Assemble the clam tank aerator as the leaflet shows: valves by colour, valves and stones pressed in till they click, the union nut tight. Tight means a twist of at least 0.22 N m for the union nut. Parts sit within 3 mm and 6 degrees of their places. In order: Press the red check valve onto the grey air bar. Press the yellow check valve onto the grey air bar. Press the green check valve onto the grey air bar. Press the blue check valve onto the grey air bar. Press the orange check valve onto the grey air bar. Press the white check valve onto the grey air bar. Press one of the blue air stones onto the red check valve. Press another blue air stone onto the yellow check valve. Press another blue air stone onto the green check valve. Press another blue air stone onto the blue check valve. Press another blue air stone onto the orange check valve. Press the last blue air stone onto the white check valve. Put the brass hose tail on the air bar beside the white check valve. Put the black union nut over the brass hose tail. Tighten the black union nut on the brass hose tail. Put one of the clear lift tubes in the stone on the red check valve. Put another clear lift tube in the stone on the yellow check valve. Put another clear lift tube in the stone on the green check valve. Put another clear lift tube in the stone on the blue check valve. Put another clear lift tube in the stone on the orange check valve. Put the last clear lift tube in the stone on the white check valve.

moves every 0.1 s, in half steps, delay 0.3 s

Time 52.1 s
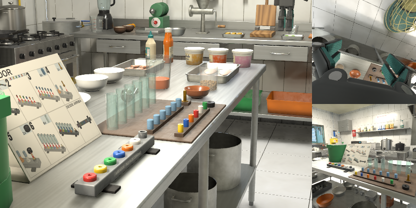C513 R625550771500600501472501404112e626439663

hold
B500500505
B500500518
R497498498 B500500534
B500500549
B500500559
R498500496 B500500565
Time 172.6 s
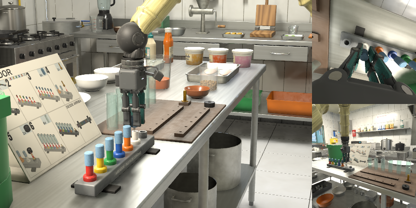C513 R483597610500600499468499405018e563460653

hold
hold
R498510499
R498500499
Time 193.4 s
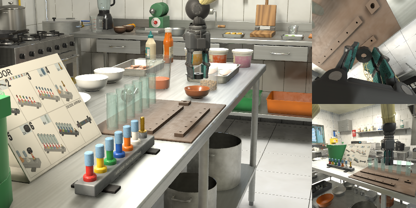C513 R534583715500600500597500526039e616438702

R451500400497464501500e457510478
R450502402499464502500
R450502399499462502500
R450502399497462501500
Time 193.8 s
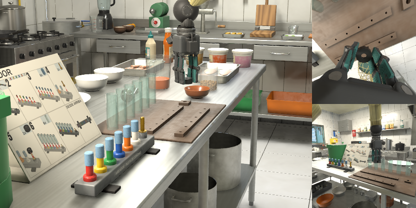C513 R522583693500600501586499552039e607439697

R449500401497464501500e452522492
R450502402497464501500e451524491
R450502402497464501500e447524482
R450502399499464502500e447526474
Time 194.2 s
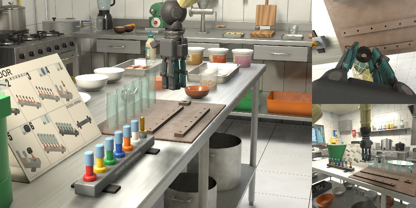C513 R511583671500600501567499574039e597442691

R450502399499464502500e448528470
R450500402497464501500e447528467
R451500407497466501500e449528468
R457502413499468502500
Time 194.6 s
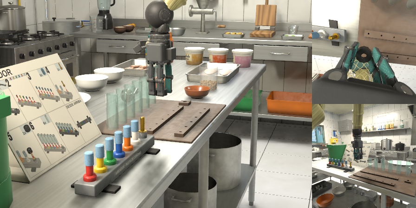C513 R500583648500600501544499590039e586447686

R468502433499476502500
R478500454497484501500
R488500478497492501500
R496502495500498500500
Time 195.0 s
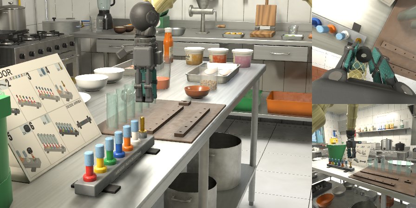C513 R490583629500600501520499598039e575453677

hold
hold
R502516501500500500505
R501536503
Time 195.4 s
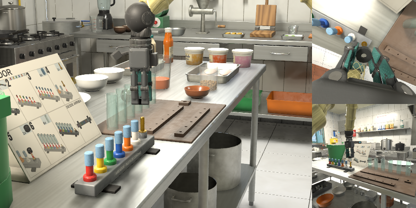C513 R488583625500600500515500599039e571455675

R499550502
R498554499
R500546500
R502536501
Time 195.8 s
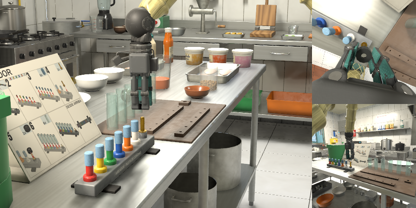C513 R488589625500600500515500599039e569457675

R503528499
R501528498
R500532500
R500534500
